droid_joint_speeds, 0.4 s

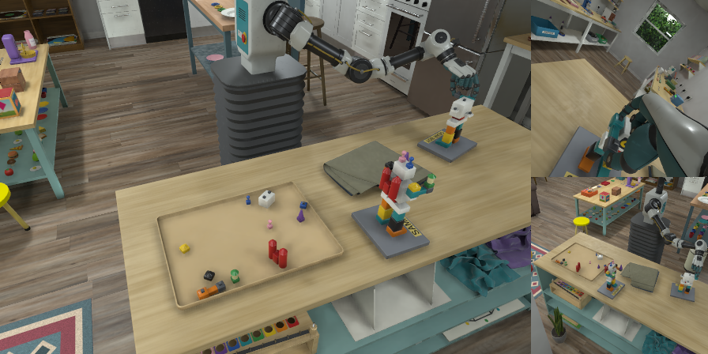R joints 53 20 56 -31 -82 60, 602 -539 208, 8 -23 -97, 24 -94 24, 39, tips 16 13 124, 16 89 125, 6 45 62, -10 43 56, -22 42 51. Torso joints 349. Base. Camera -594 -1459 833, 30 73 -62, 92 -38 -1

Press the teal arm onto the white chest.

[0.05, 0.01, 0.06, 0.00, -0.09, -0.07, 0.75, 0.000, 0.000, 0.000, 0.000, 0.000, 0.000, 0.000, 0.000, 0.000, 0.000, 0.000, 0.000, 0.000, 0.000, 0.000, 0.001, 0.000, 0.000, 0.000]
